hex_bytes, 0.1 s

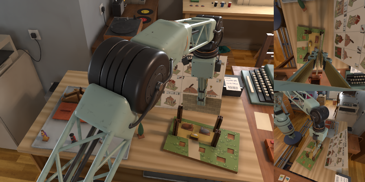R 273 692 701, 11 99 -4, 37 0 93, 5. Base. Camera 888, -1 67 74, 100 2 0

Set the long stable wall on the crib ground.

80380F80D81881F7FEFF5800800800
